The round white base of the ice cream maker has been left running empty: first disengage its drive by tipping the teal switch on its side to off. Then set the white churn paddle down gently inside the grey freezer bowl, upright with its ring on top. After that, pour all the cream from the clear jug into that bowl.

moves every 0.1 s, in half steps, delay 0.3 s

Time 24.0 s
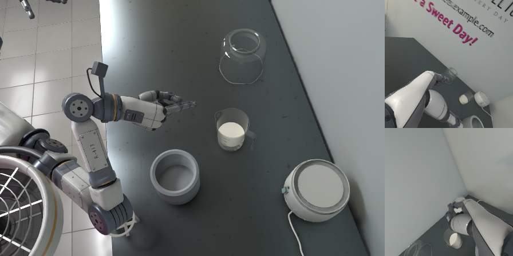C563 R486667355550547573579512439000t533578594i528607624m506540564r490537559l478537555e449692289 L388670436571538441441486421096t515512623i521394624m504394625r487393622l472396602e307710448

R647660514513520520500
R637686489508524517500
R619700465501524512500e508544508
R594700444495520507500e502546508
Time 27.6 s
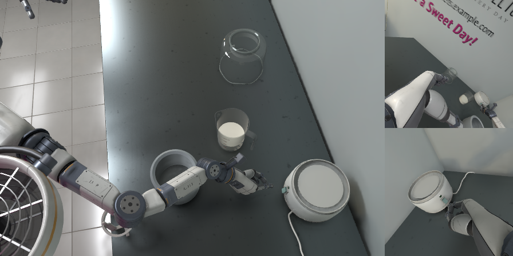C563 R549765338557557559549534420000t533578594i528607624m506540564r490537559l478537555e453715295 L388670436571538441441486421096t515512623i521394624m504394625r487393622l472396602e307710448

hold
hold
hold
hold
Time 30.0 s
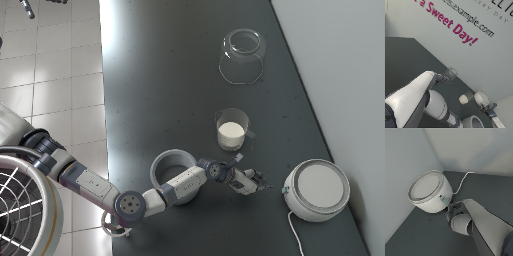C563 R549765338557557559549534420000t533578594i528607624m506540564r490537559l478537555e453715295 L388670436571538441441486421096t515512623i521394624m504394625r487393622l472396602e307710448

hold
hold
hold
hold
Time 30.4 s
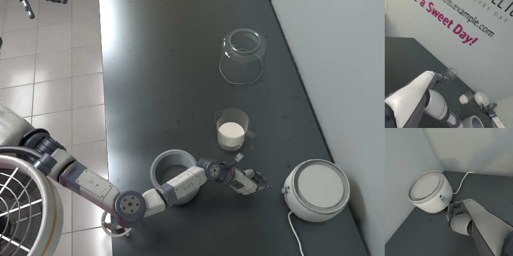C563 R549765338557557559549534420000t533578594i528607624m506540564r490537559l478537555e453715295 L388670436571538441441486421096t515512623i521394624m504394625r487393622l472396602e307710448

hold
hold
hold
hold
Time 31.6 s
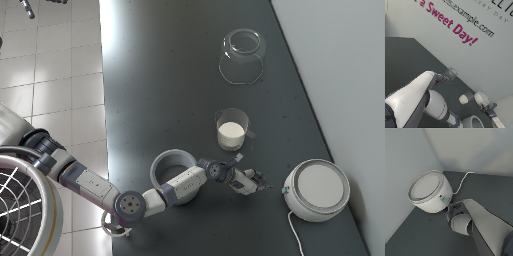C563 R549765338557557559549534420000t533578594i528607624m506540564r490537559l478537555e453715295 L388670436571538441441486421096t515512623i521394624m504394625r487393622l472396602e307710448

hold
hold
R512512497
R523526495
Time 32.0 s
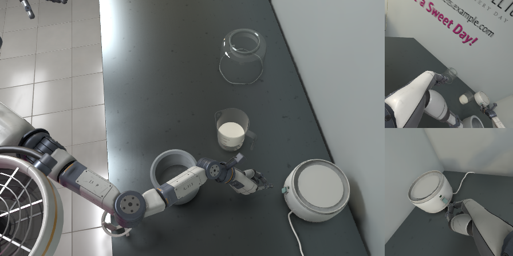C563 R549765338557557559549534420000t533578594i528607624m506540564r490537559l478537555e453715295 L388670436571538441441486421096t515512623i521394624m504394625r487393622l472396602e307710448

R528532496
R526528498
R518524500
R513520501
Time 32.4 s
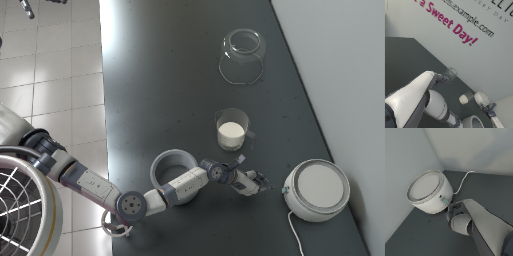C563 R552767337557557559549535420000t533578594i528607624m506540564r490537559l478537555e454721298 L388670436571538441441486421096t515512623i521394624m504394625r487393622l472396602e307710448

R508510500
hold
R500500500
hold
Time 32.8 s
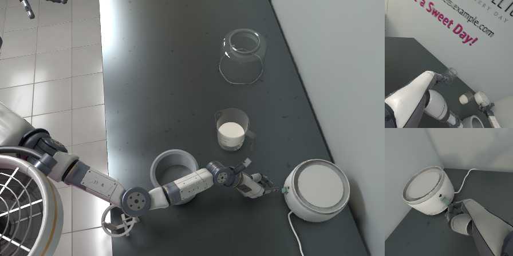C563 R556773336557557559549535420000t533578594i528607624m506540564r490537559l478537555e454728304 L388670436571538441441486421096t515512623i521394624m504394625r487393622l472396602e307710448

hold
hold
hold
R502500500
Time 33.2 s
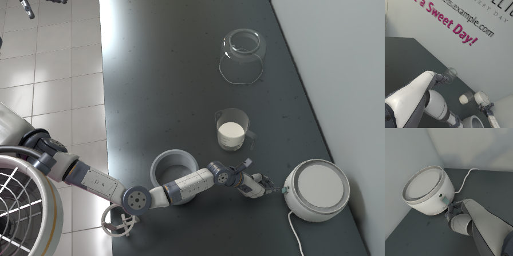C563 R557773336557557559548535420000t533578594i528607624m506540564r490537559l478537555e454728304 L388670436571538441441486421096t515512623i521394624m504394625r487393622l472396602e307710448

R508500500
R513500501
R511500504
R513498503498498498500i501503498
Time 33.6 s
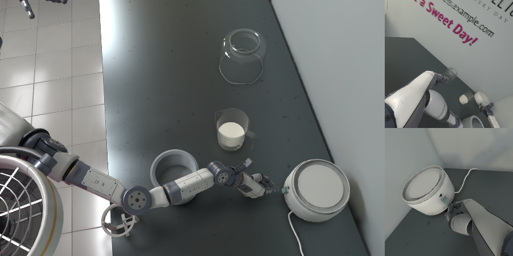C563 R557773336557557559548535420000t533578594i528607624m506540564r490537559l478537555e454728305 L388670436571538441441486421096t515512623i521394624m504394625r487393622l472396602e307710448

R513498501i501504498
R513498501i502504497
R498502500i504505497
Ri504506496
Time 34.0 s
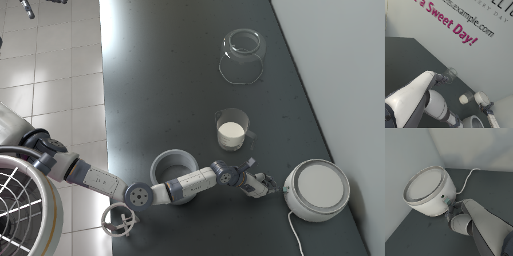C563 R559774336557557559549534420000t533578594i527606624m506540564r490537559l478537555e455729308 L388670436571538441441486421096t515512623i521394624m504394625r487393622l472396602e307710448

R498500500i504506495
Ri504505495
Ri505504495
R502498500500500500500i504502497
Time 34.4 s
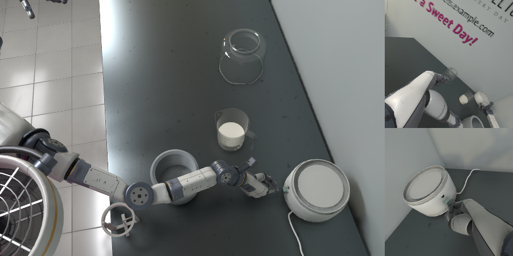C563 R559774336557557558548534419000t533578594i527607624m506540564r490537559l478537555e455729308 L388671436571538441441486421096t515512623i521394624m504394625r487393622l472396602e307710448

R491496496i504503498
R470494493i504502499
R455484492500500500500i501500501
R455462492502500500500i498498503
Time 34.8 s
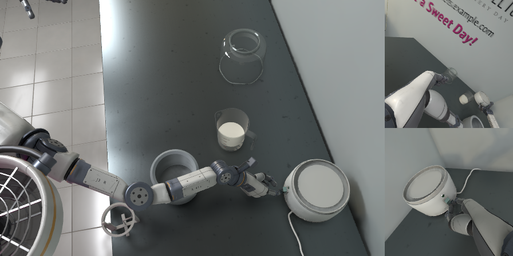C563 R559774336557557559548534420000t533578594i528609619m506540564r490537559l478537555e455729308 L388670436571538441441486421096t515512623i521394624m504394625r487393622l472396602e307710448

R459444493i497497503e505378458
R469428497500500502500i497497503e507344486
R476414495i499500501e502350508
R483412498e489392505
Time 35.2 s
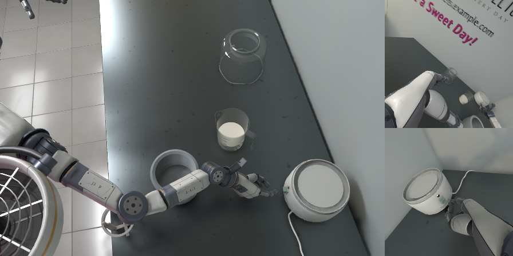C563 R551769336558557559549534420000t533578594i531611619m506540564r490537559l478537555e453721297 L388670436571538441441486421096t515512623i521394624m504394625r487393622l472396602e307710448

R489418496e483428498
R493438497
R495458497
R498480498
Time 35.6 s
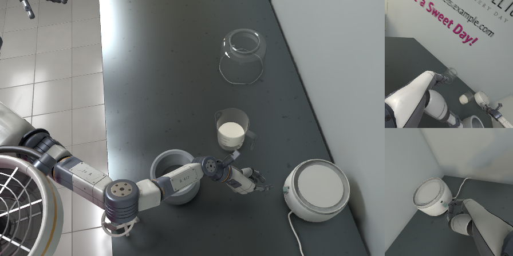C563 R546752337557557559549534420000t533578594i529610621m506540564r490537559l478537555e453692296 L388671436571538441441486421096t515512623i521394624m504394625r487393622l472396602e307710448

hold
hold
hold
R500490500e500492500 L500490500e500490500
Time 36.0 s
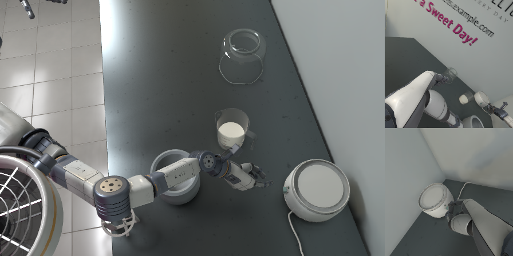C563 R544742336557557559549534420000t533578594i529610621m506540564r490537559l478537555e451685295 L388670436571538441441486421096t515512623i521394624m504394625r487393622l472396602e307710448

R500474500e500476500 L500474500e500476500
R500460500e500462500 L500460500e502460502
R500450500e498454500 L500450500e504452501
R500452500e498456500 L500452500e504454501
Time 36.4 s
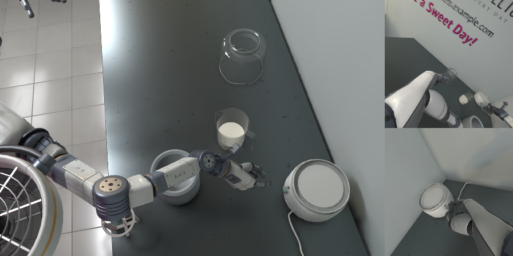C563 R544740336557557559549534420000t533578594i529610621m506540564r490537559l478537555e451684295 L388669436571538441441486421096t515512623i521394624m504394625r487393622l472396602e307709448

R500460500e500462500 L500460500e502462500
R500462500e500462500 L500464500e500464500
R500464500e500462500 L500464500e498464500
R500472500e502466502 L500470500e496468499
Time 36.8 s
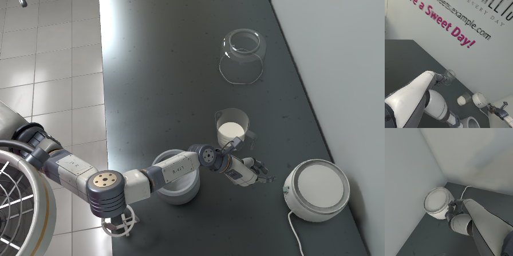C563 R544730336557557559549534420000t533578594i529610621m506540564r490537559l478537555e450675295 L388659436571538441441486421096t515512623i521394624m504394625r487393622l472396602e308699448

R500486500e504480501 L500484500e493482497
hold
hold
hold
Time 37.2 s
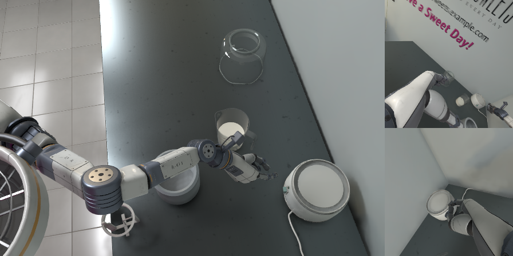C563 R544723336557557559549534420000t533578594i529610621m506540564r490537559l478537555e450667295 L388652436571538441441486421096t515512623i521394624m504394625r487393622l472396602e307692448

hold
R500498500
Rt500496505i499500500
Rt498478520i495499501m500501502r500501501
Rt492446531i491497502m501501505r500501503l500500501
Rt487422523i491496503m501501507l501500502
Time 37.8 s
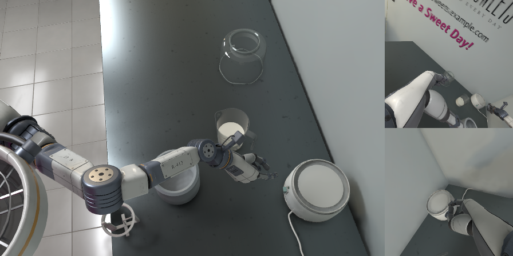C563 R544723336557557559549534420000t533578594i529610621m506540564r490537559l478537555e451666295 L388652436571538441441486421096t515512623i521394624m504394625r487393622l472396602e307691448

Rt485435508i492497501m501501506r500502505l501501504
Rt489461497m500502505
Rr500501503l500501502
hold
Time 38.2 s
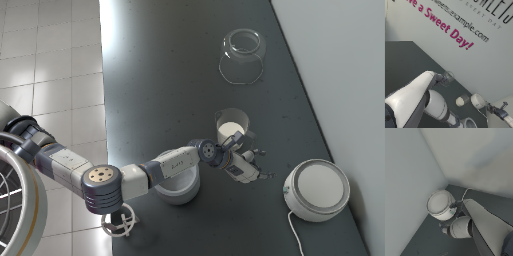C563 R544723336557557559549534420033t526527627i520608623m506541569r490538561l478537556e451666295 L388652436571538441441486421096t515512623i521394624m504394625r487393622l472396602e307691448

Rm500501501r500500501l500501501
hold
hold
hold
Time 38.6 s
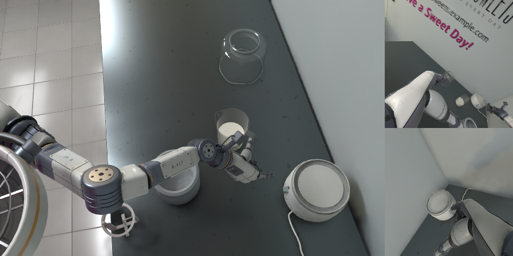C563 R544723336557557559549534420072t515488623i516606623m506543574r490540565l478539560e451666295 L388652436571538441441486421096t515512623i521394624m504394625r487393622l472396602e307691448

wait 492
Re501508496
R500500502e499522486
Re500532484
R501500504e499526488
Re500524490
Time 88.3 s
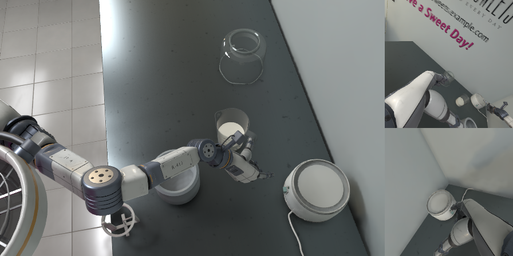C563 R544723336557557559549534420072t515488623i516606623m506544575r490540566l478539560e451666295 L388652436571538441441486421096t515512623i521394624m504394625r487393622l472396602e307691448

R498500502e500524490
R499500504e500526492
R497500503498500500500t500510501i499487502e499516494
R483502496494500508500t500515502i499481502e494504491
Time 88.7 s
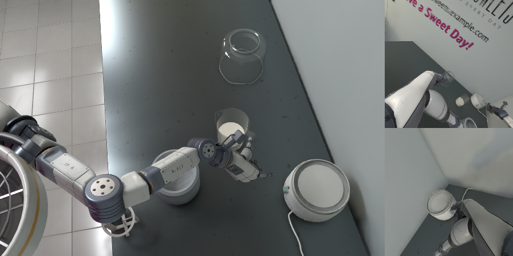C563 R544723336557557559549534420072t515488623i516606623m506544575r490540566l478539560e450672292 L388652436571538441441486421096t515512623i521394624m504394625r487393622l472396602e307691448

R463504490489498515500i500484501
R447506483484498522500i500487500
R436508480480500527500t500502498i500488500
R432510479478500530500t500502498i500487500
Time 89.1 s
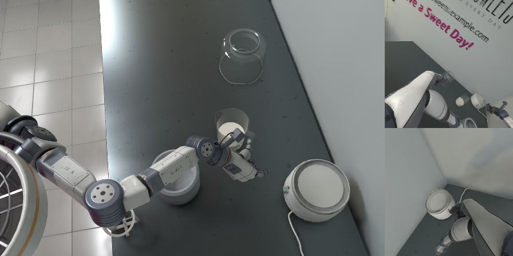C563 R541724335555561557547534419053t515499625i515590625m506544575r490540566l478539560e450676290 L388652436571538441441486421096t515512623i521394624m504394625r487393622l472396602e307691448

R432510481478498530500t500508499i500488500e487488489
R432510481480498529500t500511500i500489500e488504484
R430510483480498529500t500511500i500495500e493512487
R432510483478500530500t500511500i500496500e496510493
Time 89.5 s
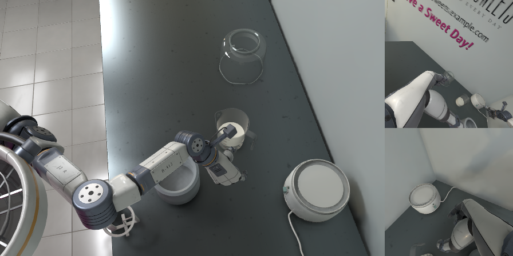C563 R527726331541578547541530414039t515505624i515575625m506544575r490540566l478539560e447669288 L388652436571538441441486421096t515512623i521394624m504394625r487393622l472396602e307691448

R430512481477500532500t500511500
R432514481478498530500t500507500i500499500
R432514481478498530500t500508498i501490497m500500499r500501499l501500499
R432512481478500530500t500504500i500499500m499500500r500500501l501500500e502504500
